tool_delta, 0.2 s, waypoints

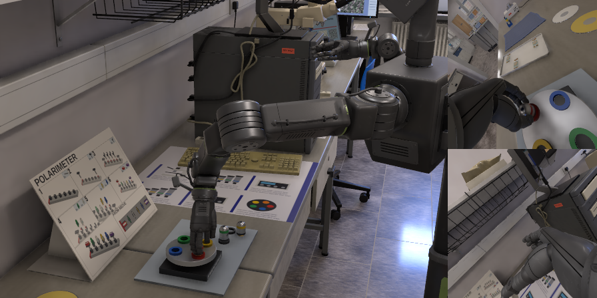R 311 399 1892, -89 15 -42, -42 6 91, 81, tips 13 -10 103, 18 89 104, 3 90 105, -11 90 102, -24 88 86. L -65 778 1343, -1 99 13, 6 -13 99, 19, tips 13 -23 104, 21 -55 106, 5 -56 105, -9 -36 47, -18 -35 43. Base. Camera 871, 0 36 93, 100 0 0

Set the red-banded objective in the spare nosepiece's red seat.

R500500500 L498499501498489582485t501486496i499508497m500506498r500500500l501501501 B500500500
